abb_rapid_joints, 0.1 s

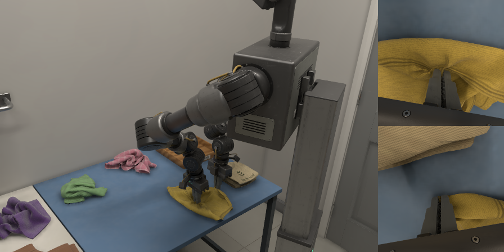R joints 56 23 -124 105 -44 -42 94, 283 -163 816, 3 7 -100, -93 37 0, 3. L joints 57 -1 -118 85 -52 -27 61, 311 -19 825, -5 -13 -99, 93 -36 0, 3. Torso joints 944. Base. Camera -244 1152 1755, 42 -81 -41, -88 -48 4
T_ROB_R: MoveAbsJ [56.1,23.1,-123.7,105.2,-44.0,-42.0,94.2], vmax, fine, tool0;
T_ROB_R: g_MoveTo 3.2;
T_ROB_L: MoveAbsJ [57.5,-1.3,-118.4,85.4,-51.7,-26.6,61.5], vmax, fine, tool0;
T_ROB_L: g_MoveTo 3.1;
Set_torso [943.7];
Set_base [0.0,0.0,0.0];

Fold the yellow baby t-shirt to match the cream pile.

T_ROB_R: MoveAbsJ [56.0,23.1,-123.8,105.2,-44.1,-42.3,94.3], vmax, fine, tool0;
T_ROB_R: g_MoveTo 0.4;
T_ROB_L: MoveAbsJ [57.4,-1.2,-118.4,85.6,-51.7,-26.8,61.6], vmax, fine, tool0;
T_ROB_L: g_MoveTo 0.5;
